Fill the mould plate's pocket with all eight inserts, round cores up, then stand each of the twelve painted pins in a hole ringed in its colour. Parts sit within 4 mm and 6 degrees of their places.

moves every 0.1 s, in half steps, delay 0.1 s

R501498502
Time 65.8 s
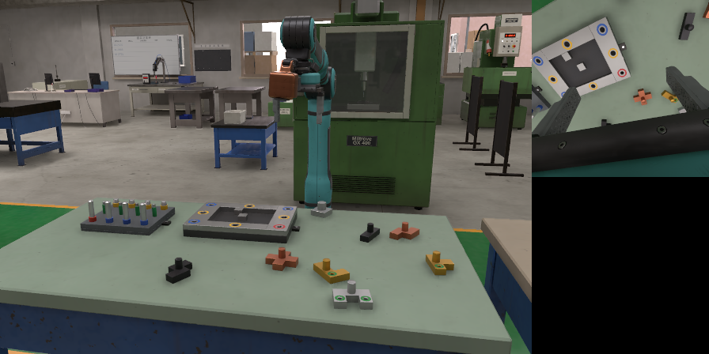C515 R522544558500600500593500464110

E497509
E489531
E480553
E477562
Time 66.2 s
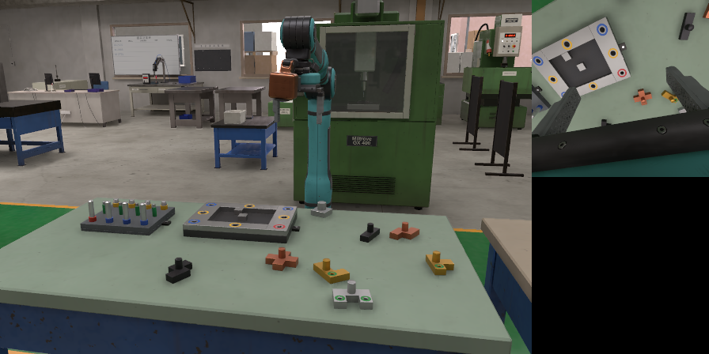C515 R522545558500600500593500464110

E482548
hold
hold
hold
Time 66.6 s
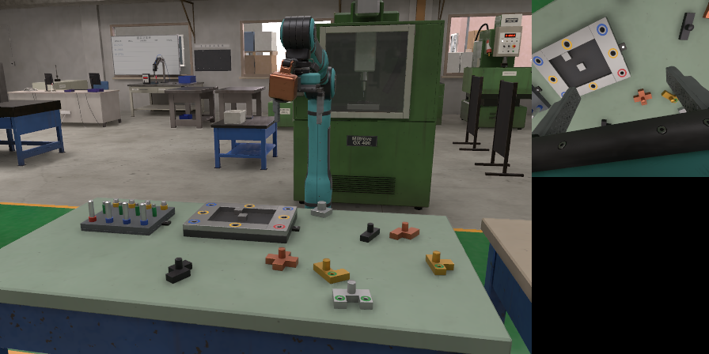C515 R522545558500600500593500464110

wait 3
E501501
E511511
E529529
E542542
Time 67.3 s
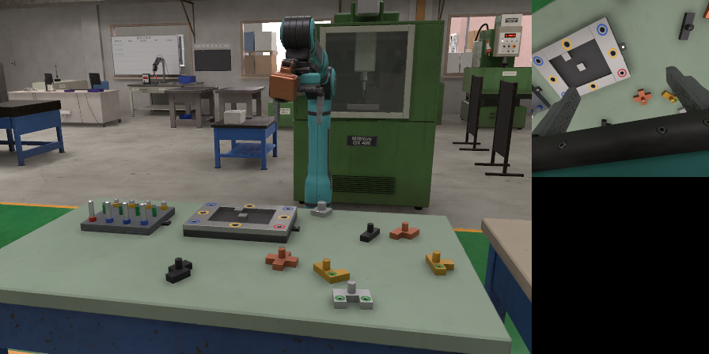C515 R522544558500600500593500464110

E539539
hold
hold
hold
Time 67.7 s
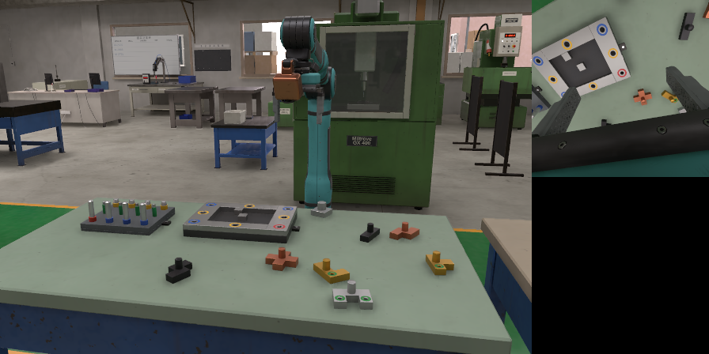C515 R522544558500600500593500464110

hold
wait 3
E495490
E485465
E471432
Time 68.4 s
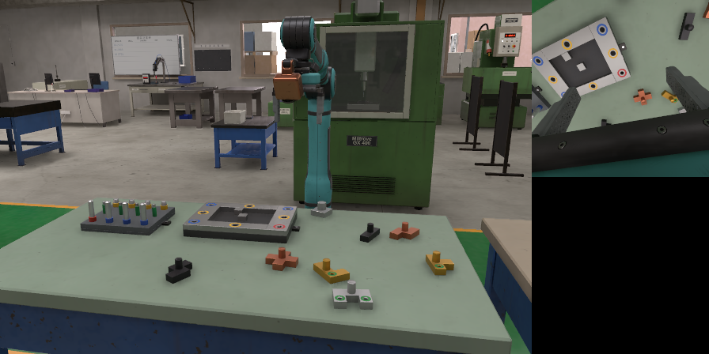C515 R522544558500600500593500464110

E459403
E453390
E456397
E467424
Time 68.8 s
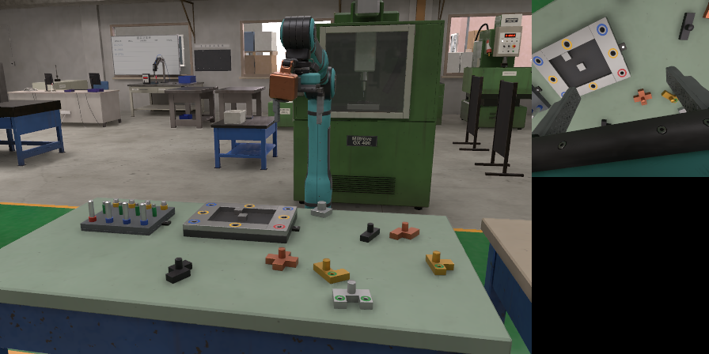C515 R522544558500600500593500464110

hold
hold
hold
hold
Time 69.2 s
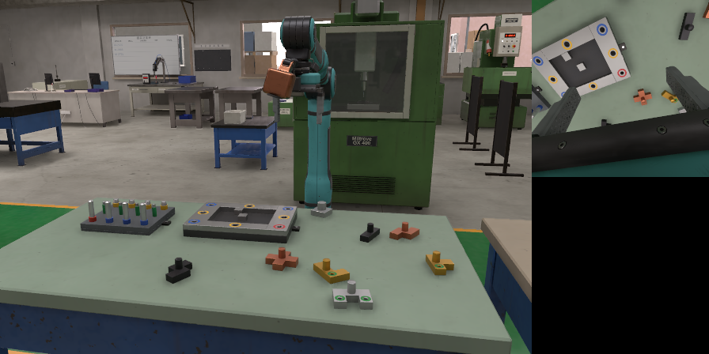C515 R522544558500600500593500464110

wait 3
E504508
E514532
E528565
E540595
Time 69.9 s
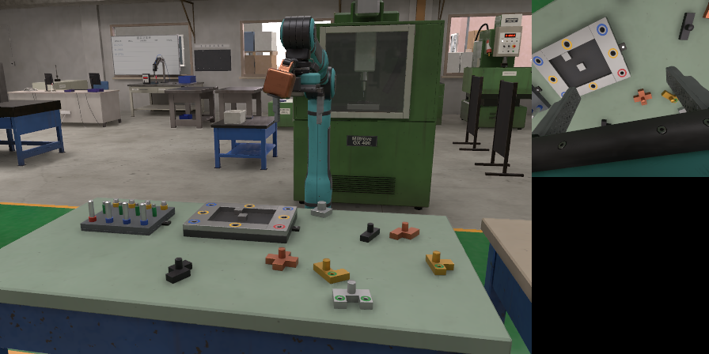C515 R522544558500600500593500464110

E547609
E545604
E534579
hold
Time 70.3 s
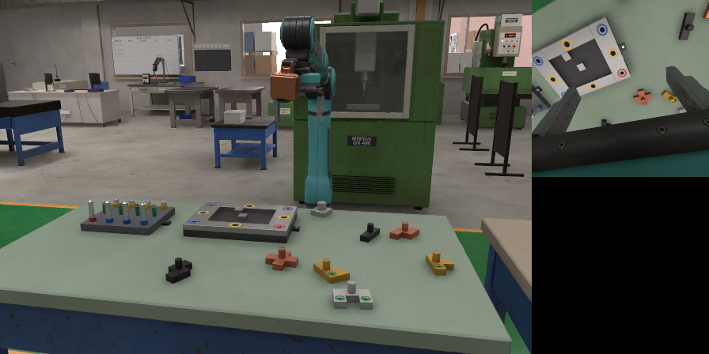C515 R522544558500600500593500464110

hold
hold
hold
hold
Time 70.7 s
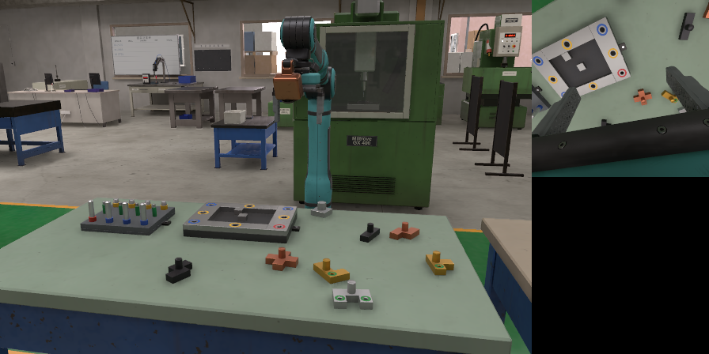C515 R522544558500600500593500464110

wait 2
R515494499500500500460
R532492494500500500460
R562498487500500500460
R587508480500500500460
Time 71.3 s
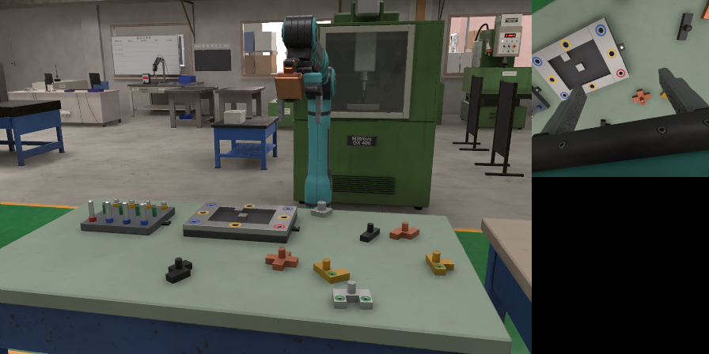C515 R524544557500600500593500464082

R608522474500500500470
R620530472
R623540470
R622546471
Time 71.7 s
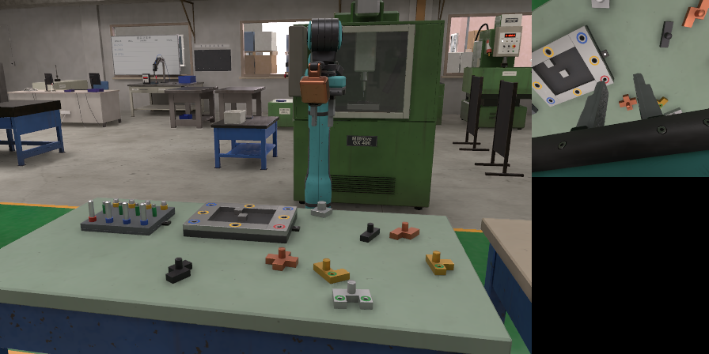C515 R541547553499600501593501464033

R619554470
R615562471
R612568473
R606576475
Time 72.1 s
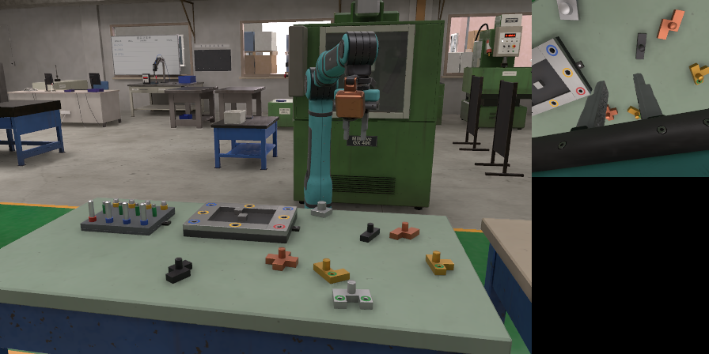C515 R562556547499600501593501464033

R598584476
R592594478
R582600480
R573608485
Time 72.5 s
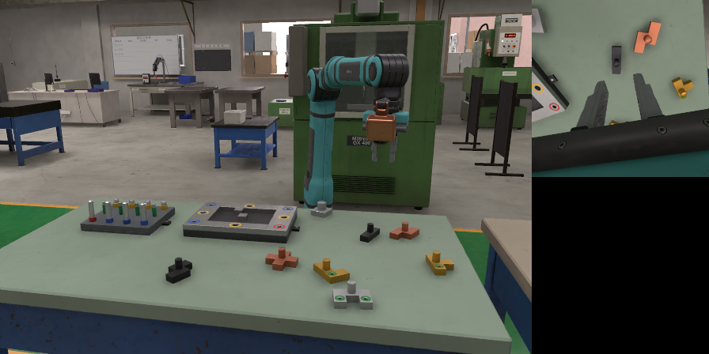C515 R580571543499600501593501464033

R557614487
R546618491
R532608494
R520594497
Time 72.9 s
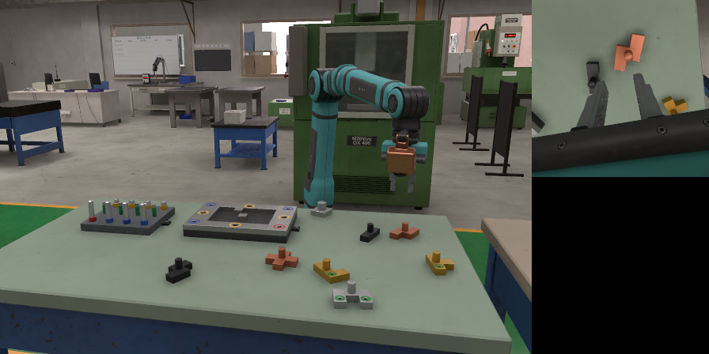C515 R591591540499600501593501464033

R508570499
R503550501
R501526502
hold
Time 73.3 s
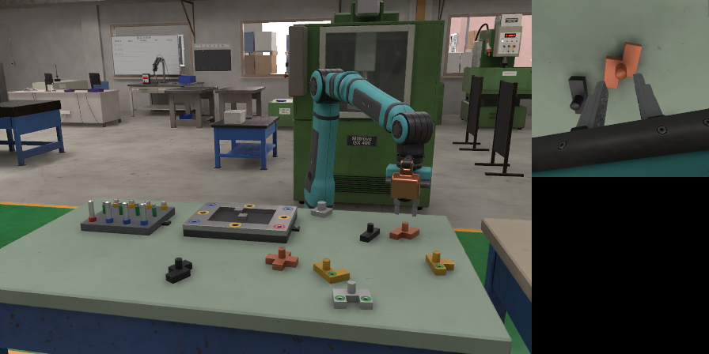C515 R594606539500600501593500464033

hold
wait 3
R498494505
hold
R498494505
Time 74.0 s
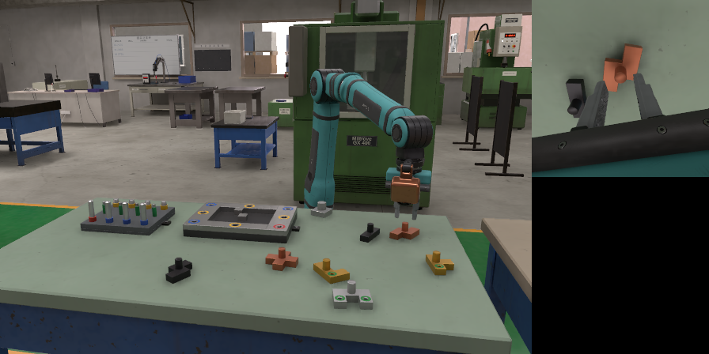C515 R594607539500600500593500464033

hold
hold
R501500502
R501504502
R501516502
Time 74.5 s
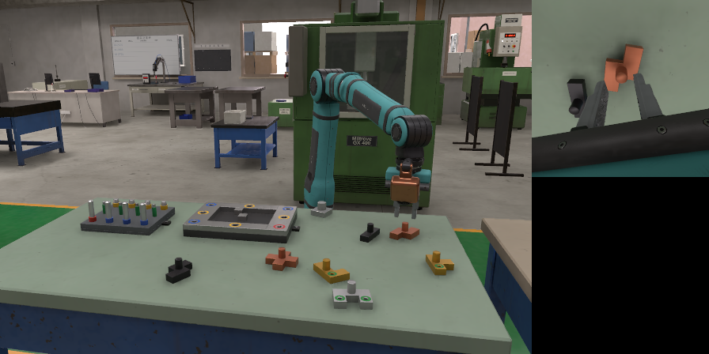C515 R594607539500600500593500464033

R501526502
R499534503
R499536503
R499528503
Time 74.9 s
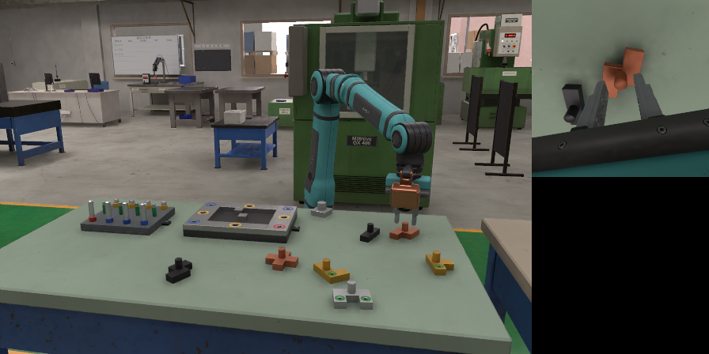C515 R594612539500600501593500464033

R499518503
R499508503
hold
hold
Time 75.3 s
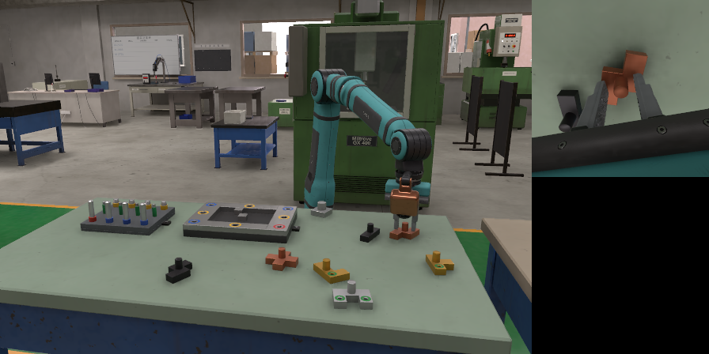C515 R594616539500600501593500464033

hold
R499496503500500500478
hold
hold
hold
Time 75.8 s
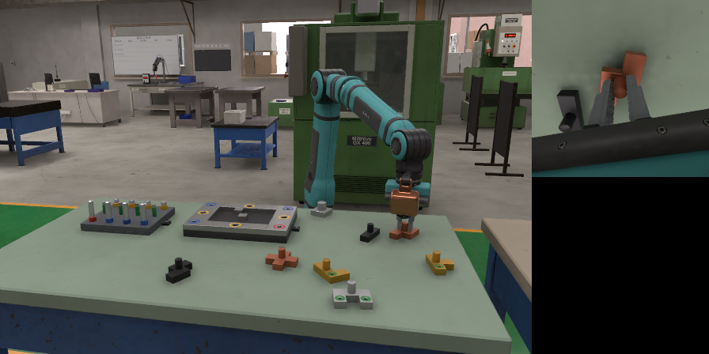C515 R594616539500600501593500464016

R501494502
R499482503
R495462504
R475440507497498499500
R452424514497496499500
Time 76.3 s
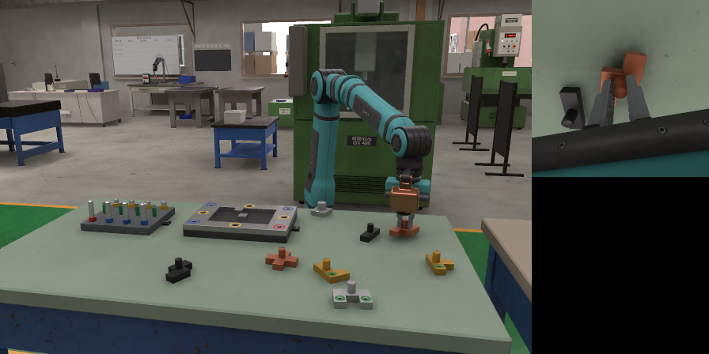C515 R594613539500600501593500464016

R422424521500494500500
R401432526500490500500
R385446528500486500500
R377456531500484500500
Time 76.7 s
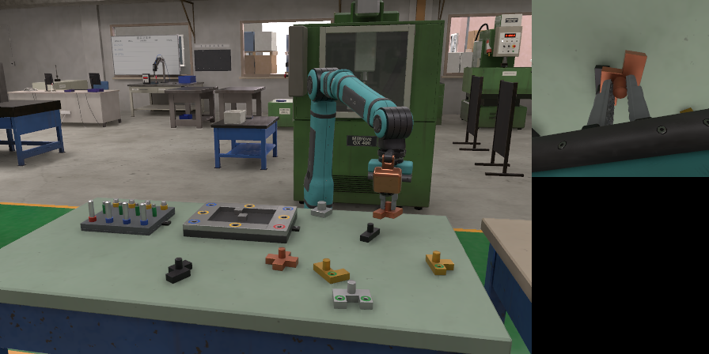C515 R580601542501600500595499469016

R374464531501482502500
R372470533501482502500
R372474531501480502500
R372478533500480500500
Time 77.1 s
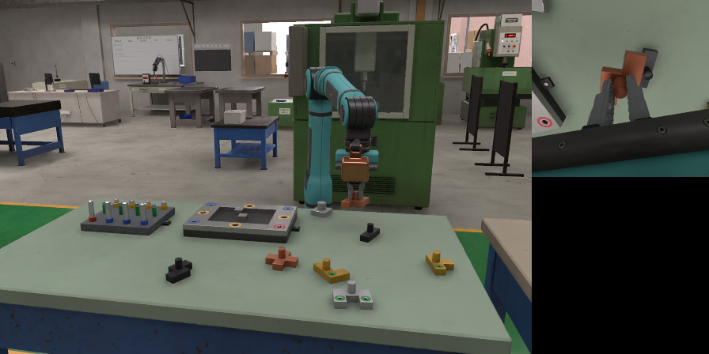C515 R559595548501600500598500479016

R372482534500480502500
R370484534500480502500
R369488532500480502500
R369490532500482500500
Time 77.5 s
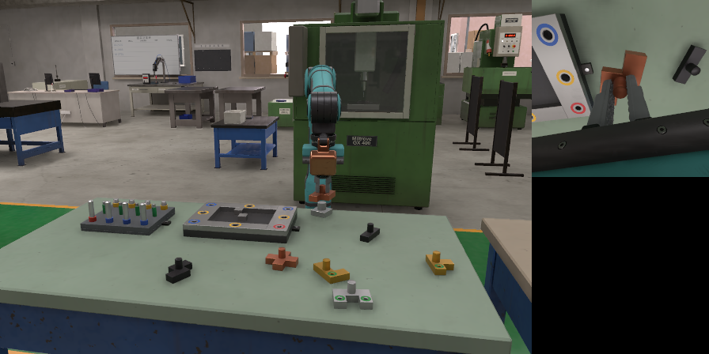C515 R536592553500600500600500491016

R370492532500482500500
R371494534500480502500
R371498533500480502500
R372502533500480502500
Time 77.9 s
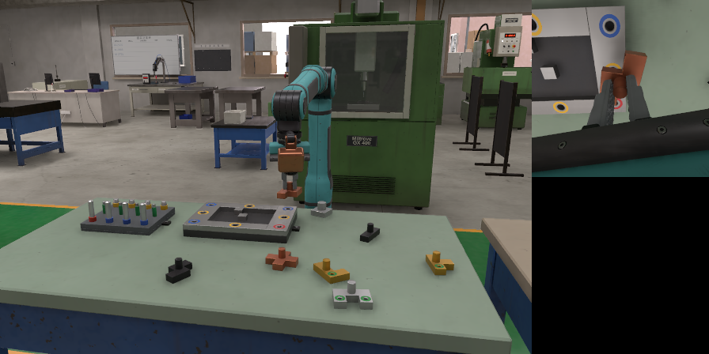C515 R514592558501600500600499503016

R371506533500482502500
R375510531500482502500
R389516527500484502500
R406520523500486500500
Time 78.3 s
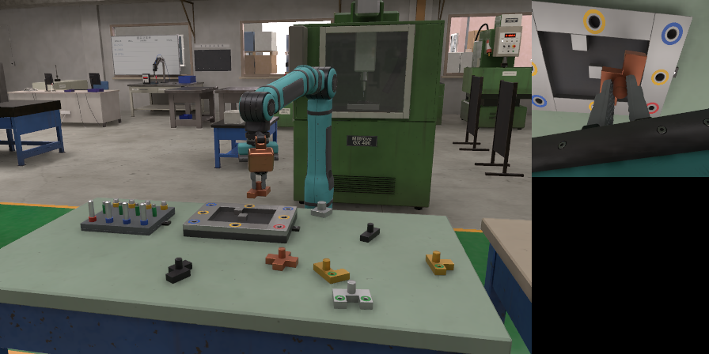C515 R491593564500600500599500514016

R435524516
R459522511500494500500
R482514507
hold
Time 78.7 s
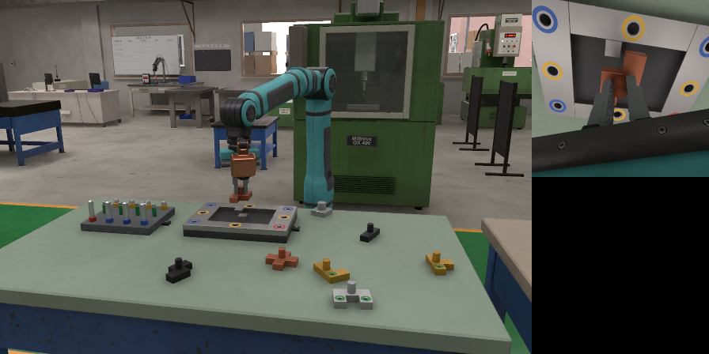C515 R480597566501600500598499519016

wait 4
R502496500
R504498499
hold
hold
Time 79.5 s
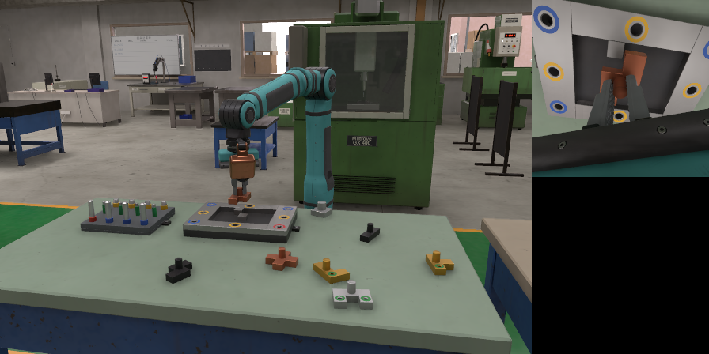C515 R480598566500600500598500519016

hold
R501506504
R501518504
R501526504
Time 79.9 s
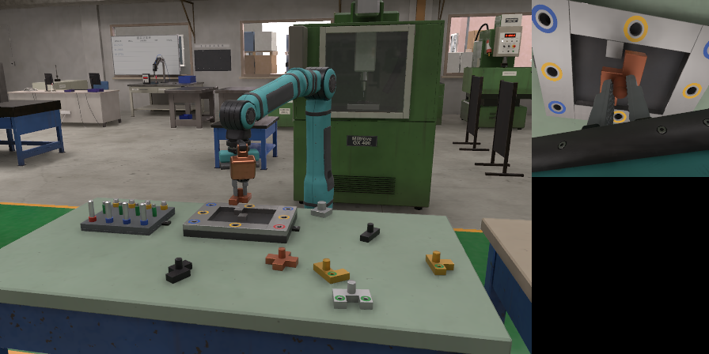C515 R480599566500600500598500519016

R502528502
R502524502
R502520502
R502514502
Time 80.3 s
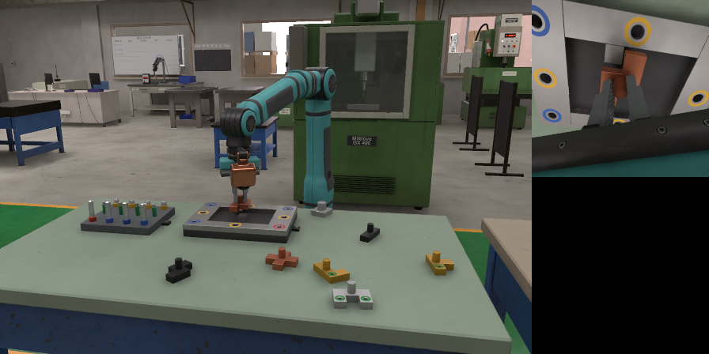C515 R480604567500600500598500519016

R502512500
R500512500
R500512500
R502516502
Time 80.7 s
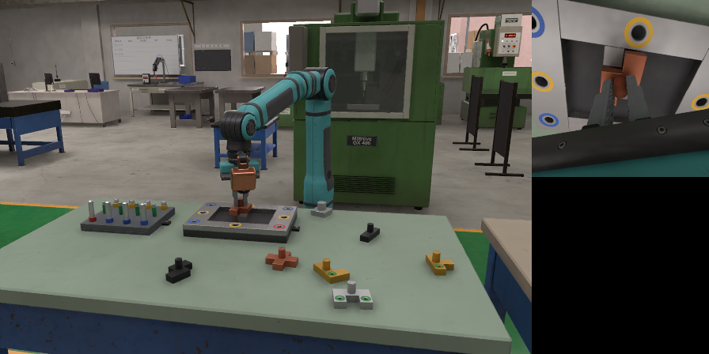C515 R480607567500600500598500519016

R502520500
R502518500
R502520500
hold
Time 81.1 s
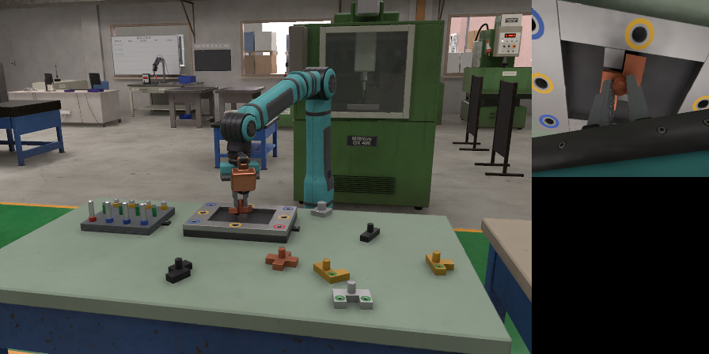C515 R480607567500600499598500519017

hold
R502512500
R502502500
R502490500
R502478500
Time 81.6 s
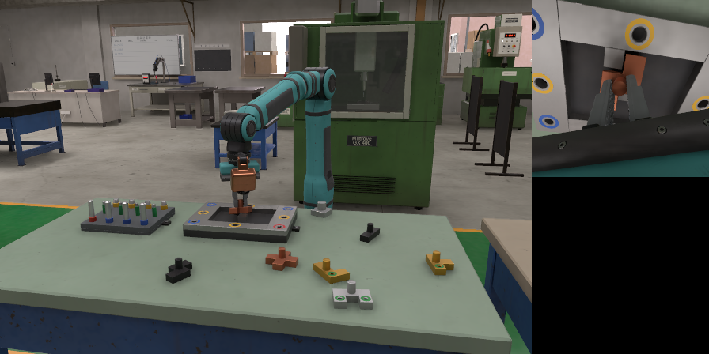C515 R480607567500600500598500519016

R502470500
R502470502
hold
hold
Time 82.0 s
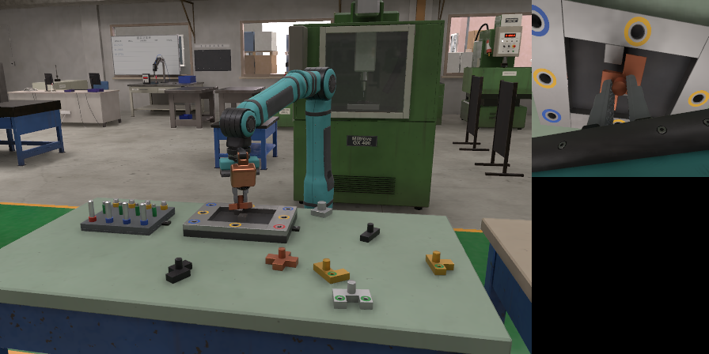C515 R480604566500600500598500519016

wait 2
R502494502516500503500
R502494502529500506500
R502496500541500508500
R500496500541498508500
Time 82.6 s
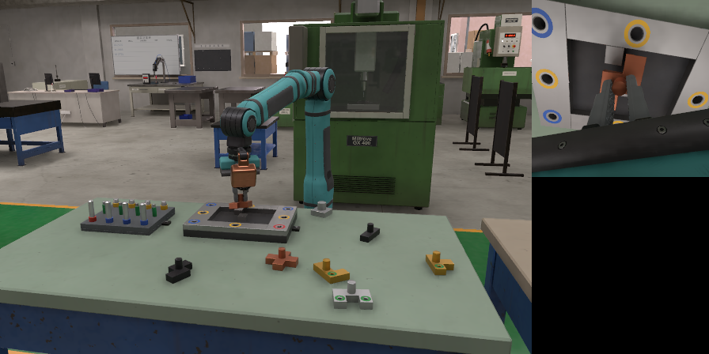C515 R480603567499600507598499519016

R502498500529498506500
R502502502
R502508502
R502510502
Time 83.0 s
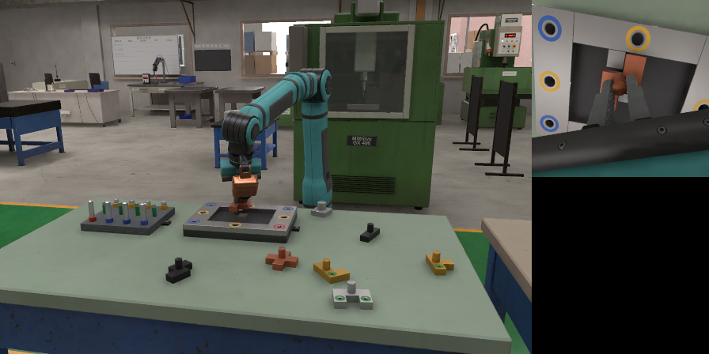C515 R480604566495596526598499520016

R500512500
R500512502
R502512502
R502512502
